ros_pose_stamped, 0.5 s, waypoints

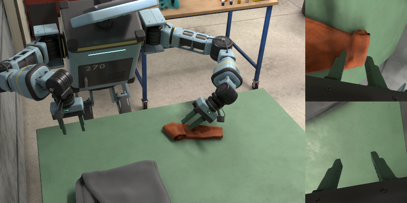R 574 -216 174, 2 11 -99, -15 -98 -11, 58. L 535 257 49, -9 -75 -66, -9 -65 75, 38. Base. Camera 1702 -267 1091, -77 24 -59, 30 95 0
right_pose: {position: {x: 0.5736, y: -0.2161, z: 0.1739}, orientation: {x: -0.996, y: 0.075, z: -0.006, w: 0.054}}
right_gripper: {position: 0.0583}
left_pose: {position: {x: 0.5351, y: 0.2566, z: 0.0495}, orientation: {x: 0.908, y: -0.059, z: -0.022, w: 0.414}}
left_gripper: {position: 0.0378}
base: {forward: 0.0000, left: 0.0000, turn_left: 0.000}

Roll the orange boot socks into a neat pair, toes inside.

right_pose: {position: {x: 0.5737, y: -0.2164, z: 0.1737}, orientation: {x: -0.996, y: 0.075, z: -0.006, w: 0.054}}
left_pose: {position: {x: 0.5350, y: 0.2636, z: 0.0639}, orientation: {x: 0.932, y: -0.060, z: -0.017, w: 0.356}}
left_gripper: {position: 0.0438}
base: {forward: -0.0001, left: 0.0000, turn_left: 0.000}
